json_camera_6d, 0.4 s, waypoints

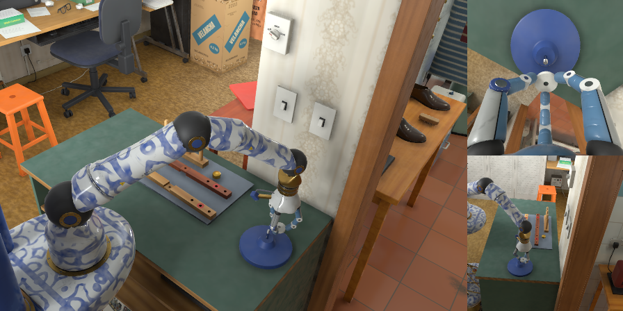R 141 215 1378, -9 78 62, 54 -48 69, 34, tips 0 -24 147, 22 13 146, -22 13 147. Base. Camera 1114, 8 -79 -61
{"arm": {"position": [0.141, 0.215, 1.378], "rotation": [-0.835, -0.394, 0.384, 0.543, -0.481, 0.688], "gripper": 0.034, "thumb": [0.000, -0.024, 0.147], "index": [0.022, 0.013, 0.146], "middle": [-0.022, 0.013, 0.147]}, "base": [0.000, 0.000, 0.000]}

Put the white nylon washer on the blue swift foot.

{"arm": {"position": [0.133, 0.215, 1.377], "rotation": [-0.835, -0.394, 0.384, 0.543, -0.481, 0.688], "gripper": 0.019, "thumb": [0.000, -0.020, 0.145], "index": [0.018, 0.009, 0.145], "middle": [-0.018, 0.012, 0.146]}, "base": [0.000, 0.000, 0.000]}
